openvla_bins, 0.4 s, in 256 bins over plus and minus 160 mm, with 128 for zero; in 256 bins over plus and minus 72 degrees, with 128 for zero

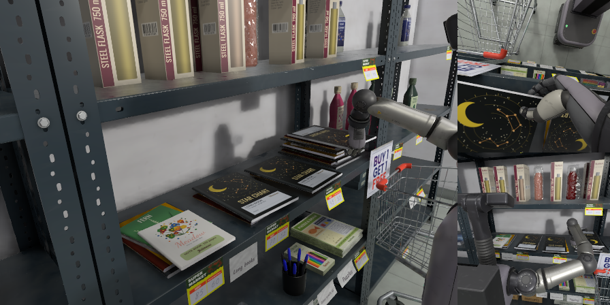R 434 -26 1130, 0 23 97, 6 97 -23, 27, tips 13 20 104, 18 60 105, 4 59 105, -10 59 102. Base. Camera 459, -5 -95 -32

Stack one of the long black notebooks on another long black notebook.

128 120 134 147 127 128 85 128 128 128 128 128 128 128 128 128 128 128 128 128 128 128
